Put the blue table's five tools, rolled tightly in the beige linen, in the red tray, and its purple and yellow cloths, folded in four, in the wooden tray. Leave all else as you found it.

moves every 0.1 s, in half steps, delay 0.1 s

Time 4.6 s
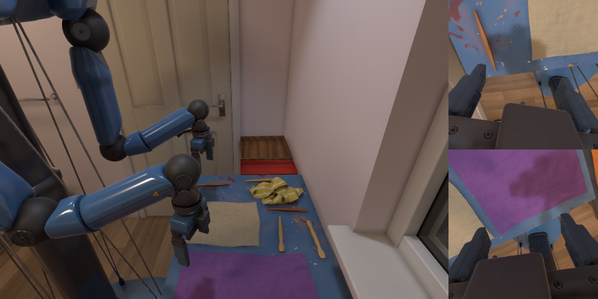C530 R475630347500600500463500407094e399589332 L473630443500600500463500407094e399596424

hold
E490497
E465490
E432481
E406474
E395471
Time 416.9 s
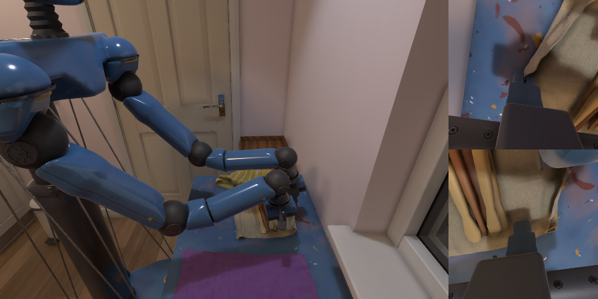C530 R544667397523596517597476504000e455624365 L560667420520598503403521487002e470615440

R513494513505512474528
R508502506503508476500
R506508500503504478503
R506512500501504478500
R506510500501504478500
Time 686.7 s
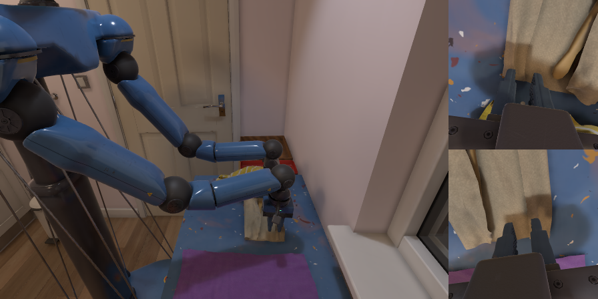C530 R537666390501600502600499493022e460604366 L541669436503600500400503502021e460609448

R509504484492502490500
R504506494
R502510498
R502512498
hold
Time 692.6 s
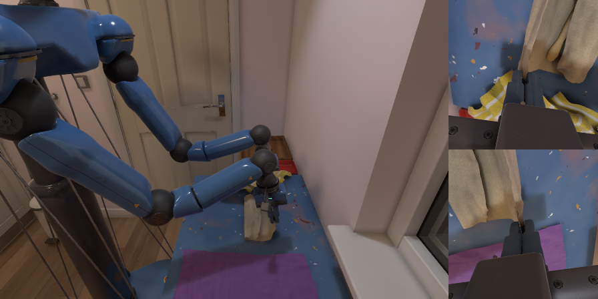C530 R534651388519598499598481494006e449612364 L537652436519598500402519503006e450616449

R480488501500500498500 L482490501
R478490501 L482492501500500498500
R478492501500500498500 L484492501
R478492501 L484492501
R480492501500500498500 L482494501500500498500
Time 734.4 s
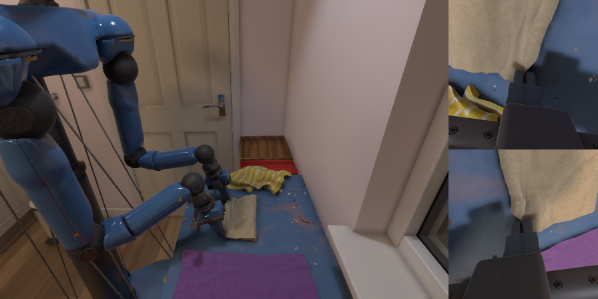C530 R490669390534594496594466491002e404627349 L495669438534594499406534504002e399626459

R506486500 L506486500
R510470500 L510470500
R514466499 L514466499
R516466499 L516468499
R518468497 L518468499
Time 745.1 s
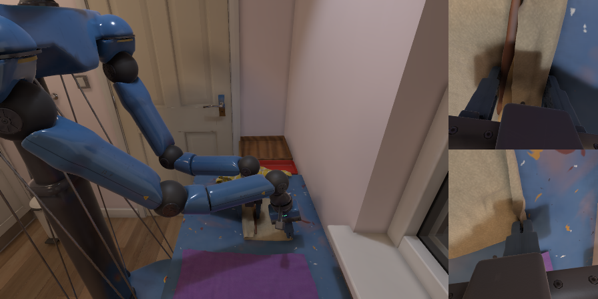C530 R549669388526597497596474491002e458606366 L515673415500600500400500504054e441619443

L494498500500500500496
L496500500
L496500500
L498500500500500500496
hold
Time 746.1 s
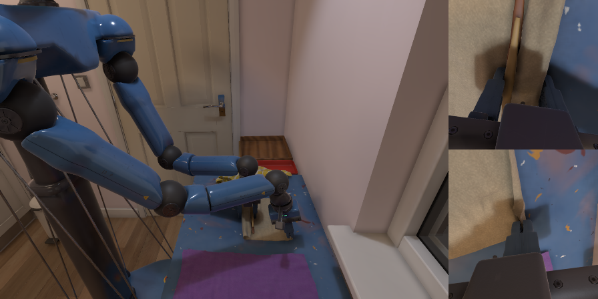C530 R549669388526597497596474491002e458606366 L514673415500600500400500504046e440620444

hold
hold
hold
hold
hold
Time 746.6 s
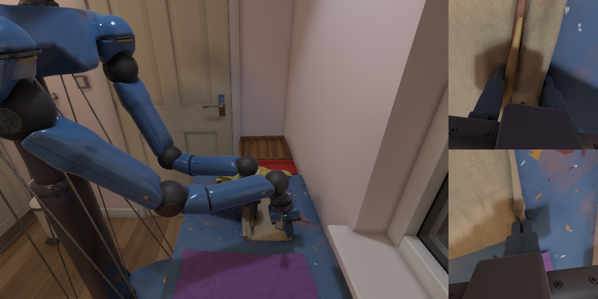C530 R549669388526597497596474491002e458606366 L514673415500600500400500504046e440620444

hold
hold
hold
L498500500500500500497
L496500500500500500495
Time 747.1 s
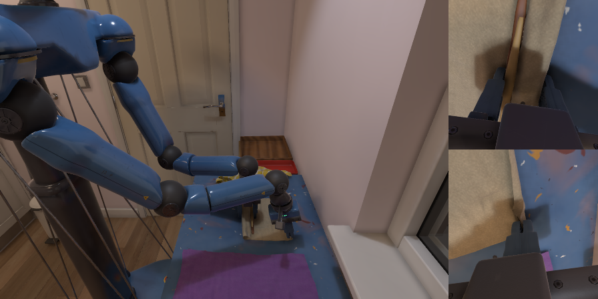C530 R549669388526597497596474491002e458606366 L514673415500600500400500504046e440620444

L494500500
hold
L498500500500500500497
hold
hold
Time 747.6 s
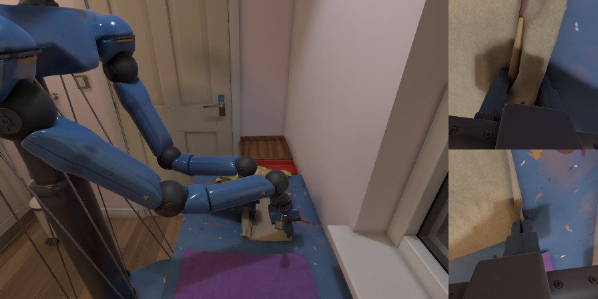C530 R549669388526597497596474491002e458606366 L513673415500600500400500504038e439620444

L498498500
hold
hold
hold
hold
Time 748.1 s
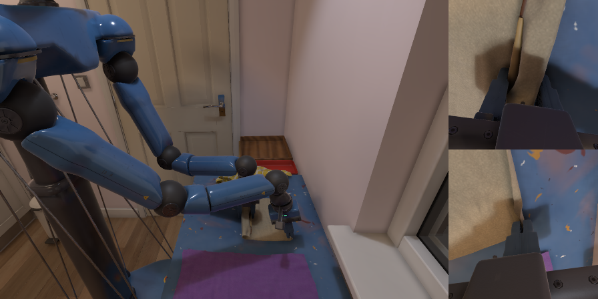C530 R549669388526597497596474491002e458606366 L513673415500600500400500504038e439620444

L500494500
L500488500
L500488500
L500490500
L500492500
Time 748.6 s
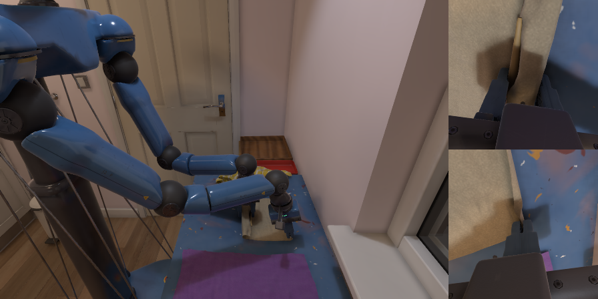C530 R549669388526597497596474491002e458606366 L513670415500600500400500504038e439620444

L498494500
hold
hold
hold
hold
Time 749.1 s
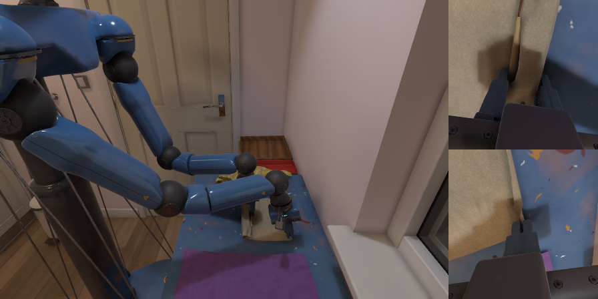C530 R549669388526597497596474491002e458606366 L513670415500600500400500504038e439620444

L498498500500500500497
hold
L496500500
hold
L498500500500500500497
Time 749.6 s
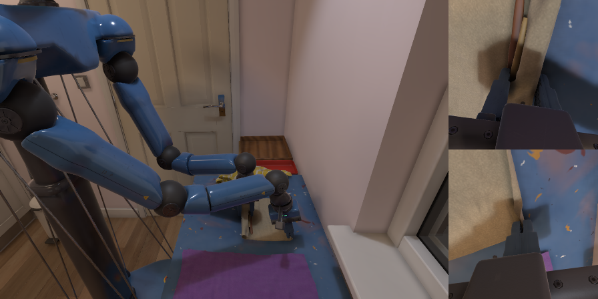C530 R549669388526597497596474491002e458606366 L512670415500600500400500504032e438620444

hold
hold
hold
hold
hold
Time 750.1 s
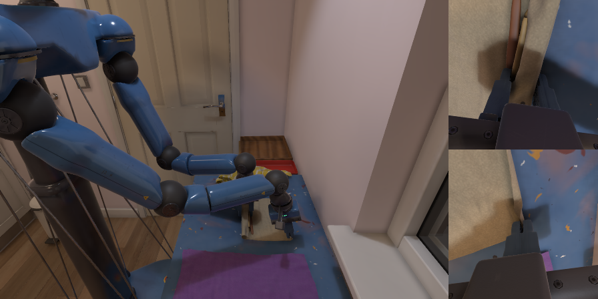C530 R549669388526597497596474491002e458606366 L512670415500600500400500504032e438620444

hold
L500498500500500500505
L502498500500500500508
hold
L502498500500500500512
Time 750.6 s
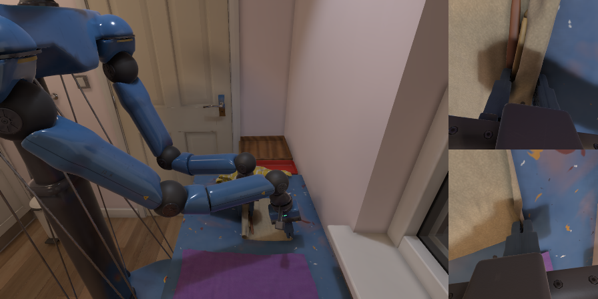C530 R549669388526597497596474491002e458606366 L513670415500600500400500504044e438620444

hold
L500496500
L500492500
L500486500
L500478500
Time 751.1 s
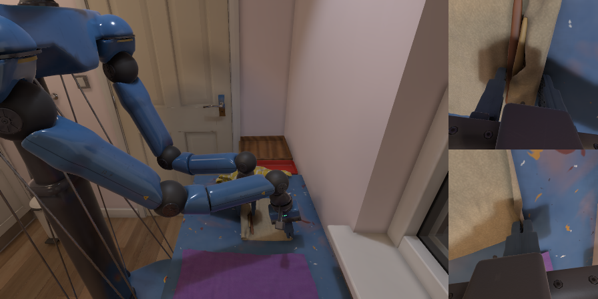C530 R549669388526597497596474491002e458606366 L513668415500600500400500504044e439620444

L500474500500500500503
L500474500
L502478500
L504482506500502496500
L507484514500502492495
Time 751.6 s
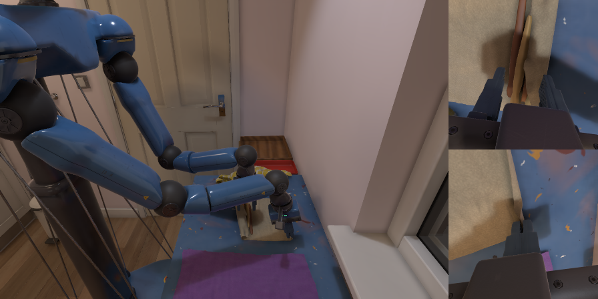C530 R549669388526597497596474491002e458606366 L513661416501600500400501505047e440620444

L509488524500502492500
L513490533500502492500
L516490541500502490500
L516492543500500490500
L509496528
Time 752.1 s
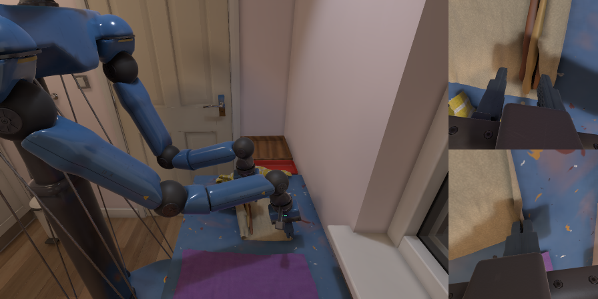C530 R549669388526597497596474491002e458606366 L517659425510599499401510506042e437621447

hold
hold
hold
L500498498500500500497
L500498500500500500497
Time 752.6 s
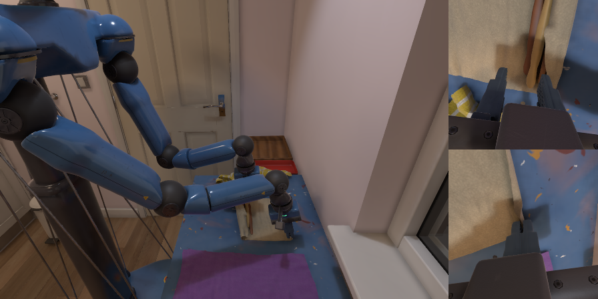C530 R549669388526597497596474491002e458606366 L517658426511599500401511506042e437621448

hold
hold
hold
hold
R500504500 L494502504
R502508500 L490502508
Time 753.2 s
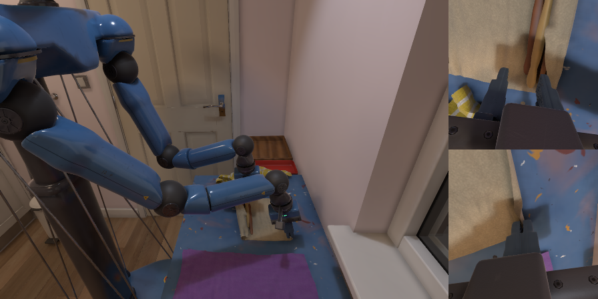C530 R549670388526597497596474491002e458605366 L517658426511599500401511506039e437621448

R502508500 L490502510500500502500
R500506500500500500510 L491502512
R500502500500500500506 L489504513
R500500500500500500510 L488502511500500502497
L490502510
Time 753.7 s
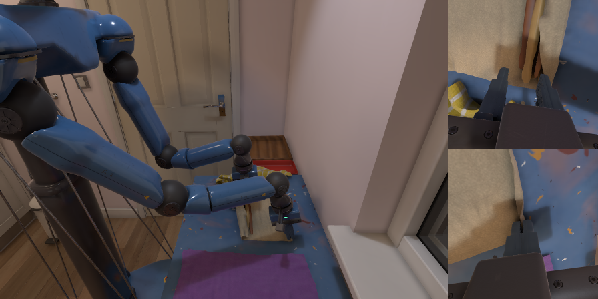C530 R550671388526597497596474491009e459605366 L514659429509600500401509506039e434622449

R498498500 L490502510
R498492500 L488502511
R500488500 L488502511500498502496
R500480500 L489502513
R500474500 L491502512
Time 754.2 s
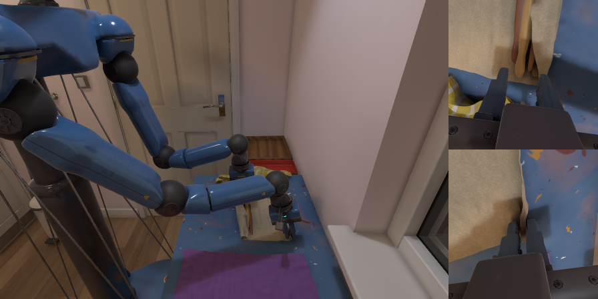C530 R550669388526597497596474491012e458605366 L512660432508600500400508505039e432623451

R498474500 L490502510
R496476500500500502504 L490502510500500502500
R484478501500498504500 L488502511
R468480501500496506507 L488502511500500502497
R446484502500496508500 L490504510
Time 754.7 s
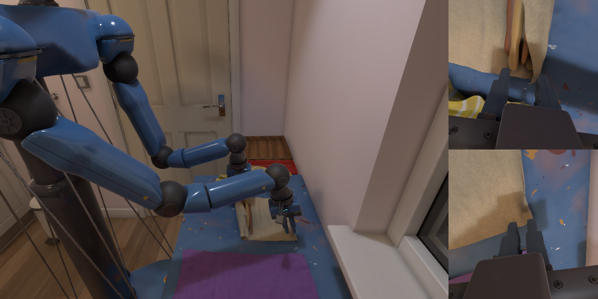C530 R547663388524597498597476492012e456607365 L509661435507600500400507505032e429624452

R430486501500496508507 L490502510
R424490501500496508500 L489502513
R424494501500496508503 L488502511500500502500
R430500501500498508500 L488502511
R440504501500500510500 L490502510500498502497
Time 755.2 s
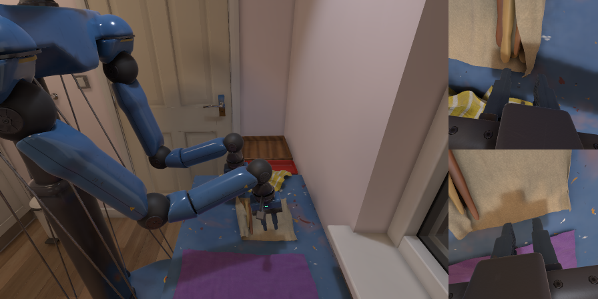C530 R528660389517599499598483496025e442616363 L506662438506600499400506505032e427624453

R444508500501500512500 L494502506500498500497
R444514500501500512505
R444520500501500512500
R450520502500500510500
R470512501500500506500
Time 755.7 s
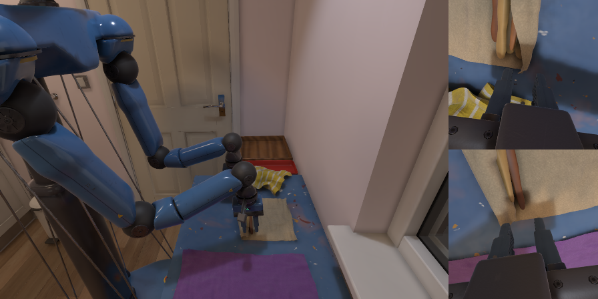C530 R512663389507600500600493496030e434620361 L505662440506600499400506504029e426625453

hold
R500500500
hold
R500500500500500500497 L500502500
R498506498500500502500 L502512504500500502500
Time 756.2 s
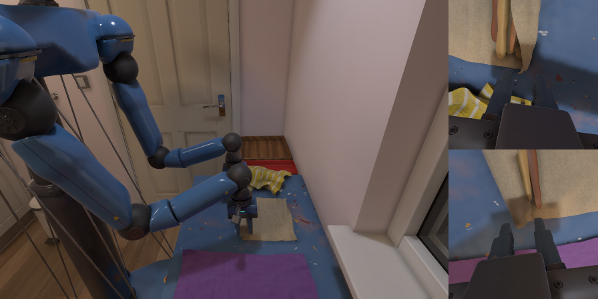C530 R509665389505600500600495496030e433620361 L505662440506600499400506504029e426625453

R494514496500500504495 L506522506500500504500
R494518496500500504500 L508526506500500504500
R496518498500500504500 L506524506500500504497
R496514498500500504497 L502520504500500506500
R496512500500500504500 L500516502
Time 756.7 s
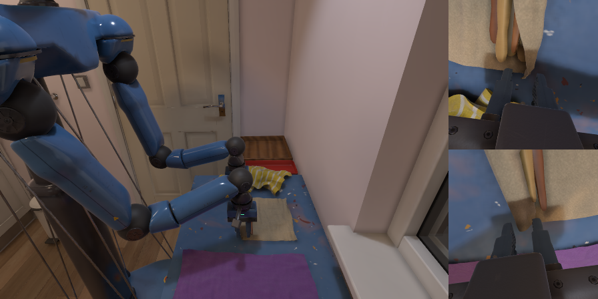C530 R508669388501600500600499496022e433620360 L507669441501600500400501504026e428624453

R498512500 L500514502
R500510500 L500512502
R500510500 L500510500
R500508500 L500510500
R498506500
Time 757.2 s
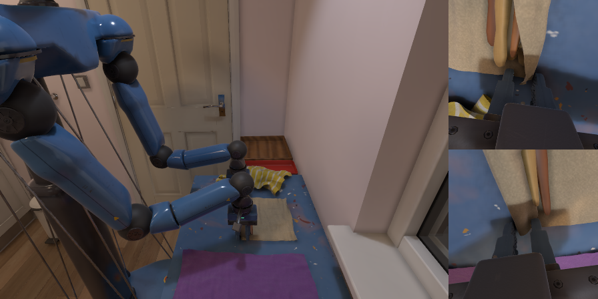C530 R508672388500600500600500496022e433620360 L507672441501600500400501504026e428624453

R498504500 L498504500
R500502500
hold
hold
R500500500500500500497 L500500500500500502496
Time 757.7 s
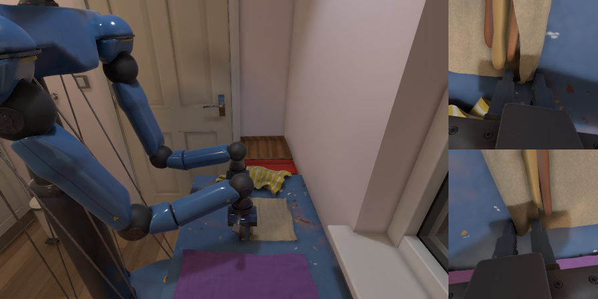C530 R508673388500600500600500496022e433620360 L507673441501600500400501504026e428624453

hold
L500498500500500500496
hold
hold
hold
hold
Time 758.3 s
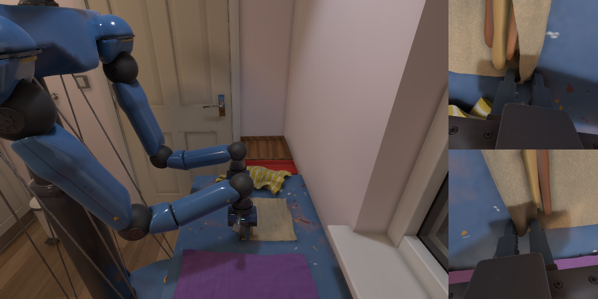C530 R508673388500600500600500496019e433620360 L507673441500600500400500504022e428624453

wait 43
R498500500500500500496 L498500500500500500496
hold
R498500500500500500496 L496500500500500500496
R498500500500500500496 L494500500
R496500500 L494500500500500500496
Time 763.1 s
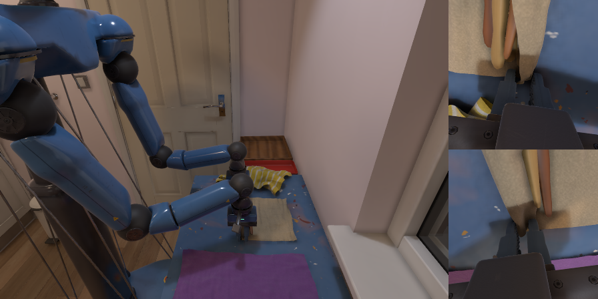C530 R508673388500600500600500496015e433621360 L506673441500600500400500504018e427624453

R496500500500500502496 L494500500
R496500500 L496498500500500500496
R496500500500500500497 L496498500
L496500500500500500497
R498500500
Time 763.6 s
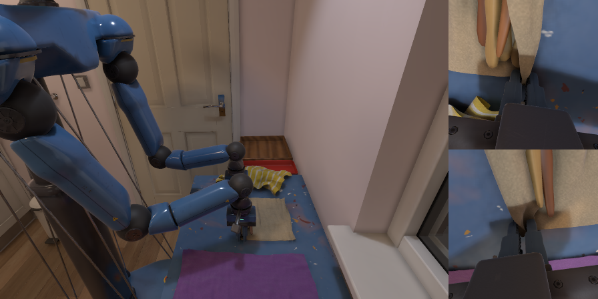C530 R507673388500600500600500496011e432621360 L505673441500600500400500504005e426624454

R498500500 L498500500500500500497
R498500500500500500497
L498502500
hold
hold
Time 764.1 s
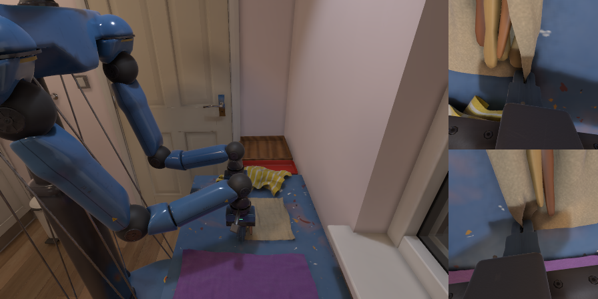C530 R506673388500600500600500496002e432621360 L504673441500600500400500504002e426625454

R500498500 L500496500500500500505
R500496500500500500505 L500490500
R500494500 L502488500
R500494500 L504488500
R500494500 L504488500
R502492500 L504488500
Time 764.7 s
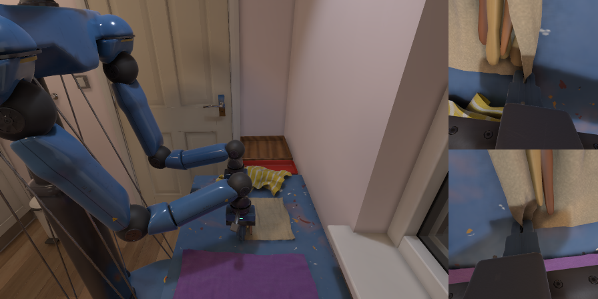C530 R506672388500600500600500496002e432621360 L505670441500600500400500504002e427624453

R502492500 L504488500
R502494500 L504490500
R502494500 L506490500
R502494500 L506490500
R504494500 L506492500
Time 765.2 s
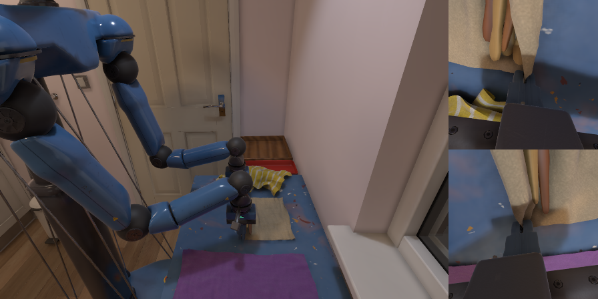C530 R507670388500600500600500496003e433621360 L506667441500600500400500504002e429624453

R504494500 L508492500
R506494500 L510490500
R506494500 L512490499
R506494500 L512492499
R506494498 L512492499
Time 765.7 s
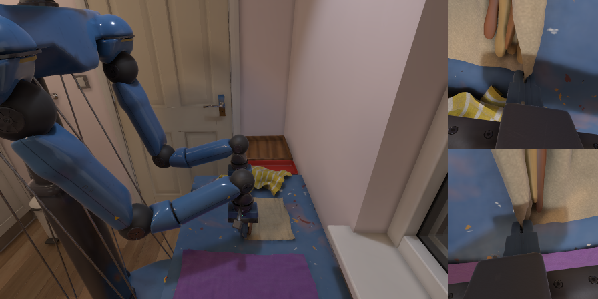C530 R508668388500600500600500496003e434620361 L509665441500600500400500504002e432623453

R506494498 L512492499
R506494500 L512492499
hold
R502500500 L502498500
hold
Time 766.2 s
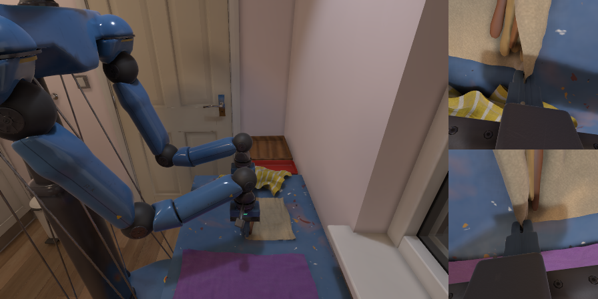C530 R510667388500600500600500496003e436619361 L512663441500600500400500504002e434622452

R500498500
hold
hold
R502498500 L502502500
R504494500 L506504500
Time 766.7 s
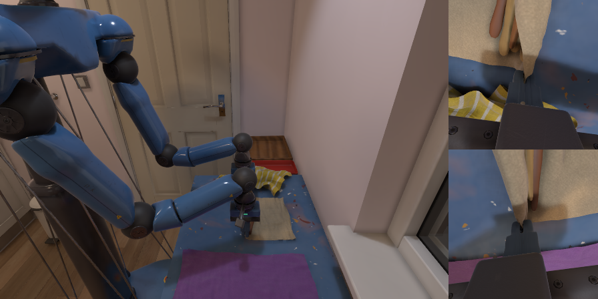C530 R510667388500600500600500496003e436619361 L512663441500600500400500504002e434622452

R504494500 L506504502
R504494500 L506502502
R502494500 L506502500
R502494500 L506504500
R502494500 L504504500
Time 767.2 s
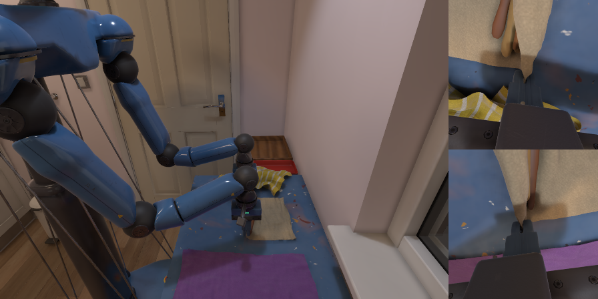C530 R511666388500600500600500496003e437619361 L513665441500600500400500504002e436622452

R502494498 L504504500
R504494498 L506504500
R504494500 L506502500
hold
R500498500 L500500500
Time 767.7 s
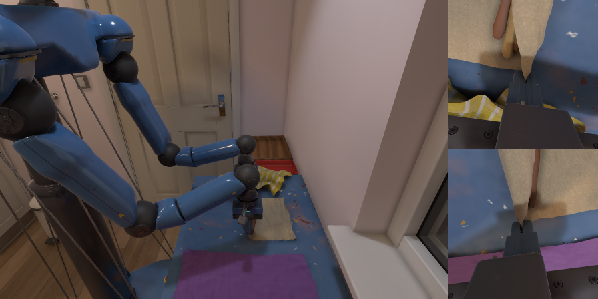C530 R512664388500600500600500496003e438618361 L515666441500600500400500504002e437621452

hold
hold
hold
hold
hold
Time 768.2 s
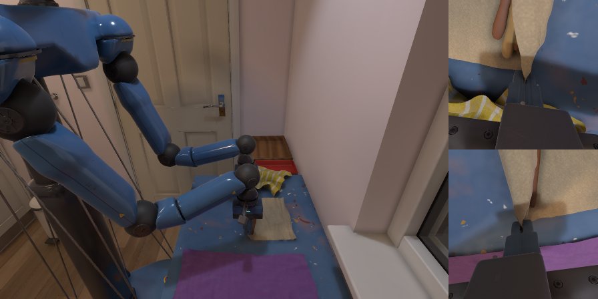C530 R512664388500600500600500496003e438618361 L515666441500600500400500504002e437621452

R506504500 L506502500
R512508499 L510506500
R514510499 L512506499
R512510499 L510504500
R510508500 L508504500
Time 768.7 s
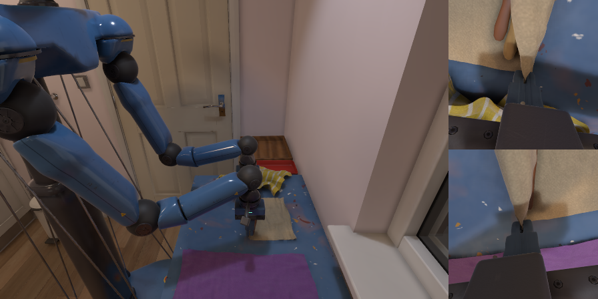C530 R515666388500600500600500496003e440617362 L517667441500600500400500504002e439621452

R510506500 L506504500
R510506500 L504502500
R508506500 L502500500500500500510
R506504500 L502500500500500500506
R504502500 L500500500500500500510
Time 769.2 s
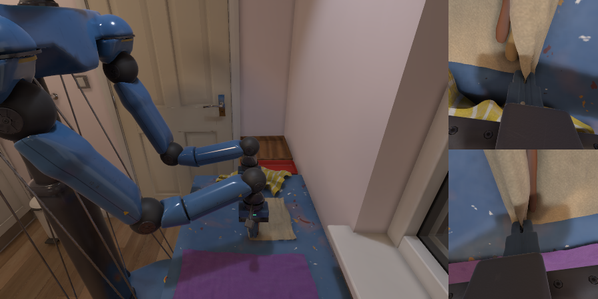C530 R517668388500600500600500496003e442616362 L518668441500600500400500504002e440620452

R502502500 L500500500
R502502500500500500510
R500500500500500500506 L502498500
R500500500500500500510 L506498500
L512500499
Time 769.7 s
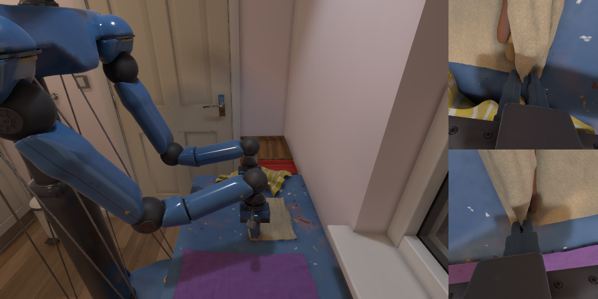C530 R518668388500600500600500496003e442616362 L519668441500600500400500504012e441620452

L516500499
R502498500 L518500499
R504498500 L518500499
R506498500 L516498499
R508498500 L512498499500500500504
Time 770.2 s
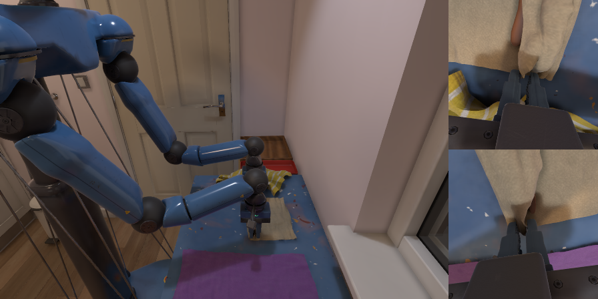C530 R519668388500600500600500496013e443616362 L524668441500600500400500504012e445618451

R508498500 L510496498500500498500
R508498500 L508492498500500496507
R508498500 L506484498502500494500
R508498500500500500504 L504480498
R508494500500500498500 L504478498500500496500
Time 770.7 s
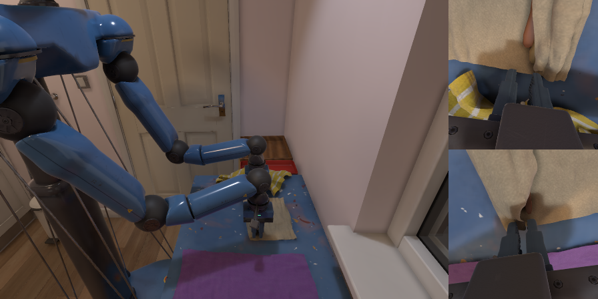C530 R521668388500600500600500496013e445615363 L526665440503600500400503504019e446618451

R508490500500500496507 L504476500500500496500
R506484500500500496500 L500484500500500498500
R504478502500500496500 L500494500500500498503
R504476502500500494500 L500500500
R504476502
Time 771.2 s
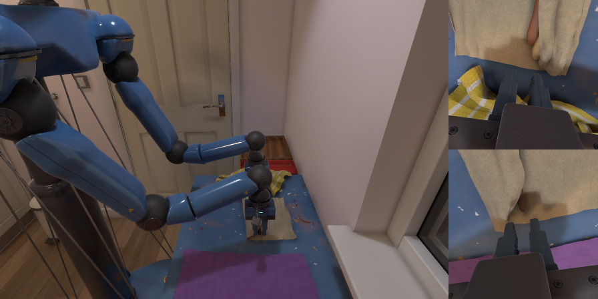C530 R523664388504600500600496496020e445615363 L526661440505600500400505504019e445618451

R502484502500500498500
R502496500500500498503
R500500500
hold
hold
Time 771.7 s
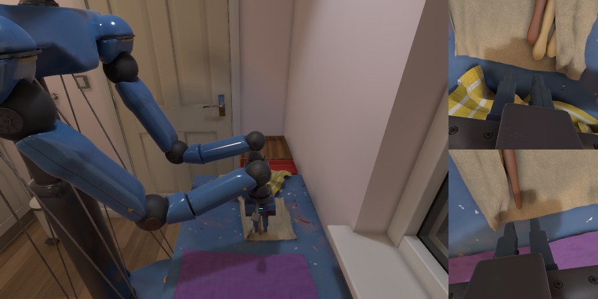C530 R523661388506600500600494496023e445615363 L527661440505600500400505504022e446618451

hold
hold
R522502499500500496500 L494500492500500500511
R544504500500500492500 L487500487500500500522
R550504502500500490500 L485500485
R550506502500500490500 L485500485500500502529
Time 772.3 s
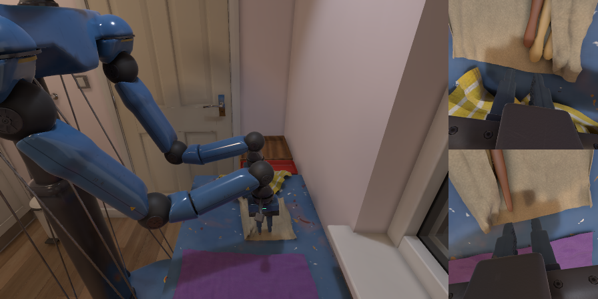C530 R530662388509600500599491496023e449612364 L525661438506600500400506504034e444619450

R550504500500500490500 L485500485
R550502500500500490500 L485500487500500502512
R548504500500500490500 L485500487
R548504502499500488500 L485500485500500500512
R550504502499500488500 L485500485
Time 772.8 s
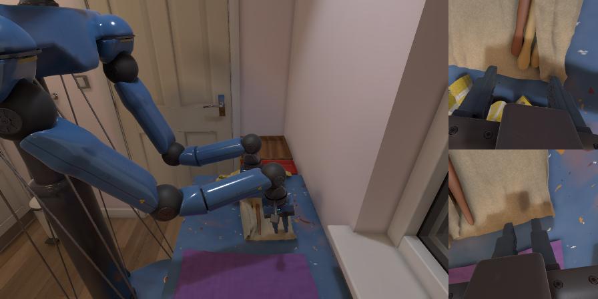C530 R545664388520598499598480496023e457606365 L520662433504600500400504504079e441620449

R546504502500500490500 L485500485498500500511
R528500501 L485502485
L487502487500500502500
L492500490
hold
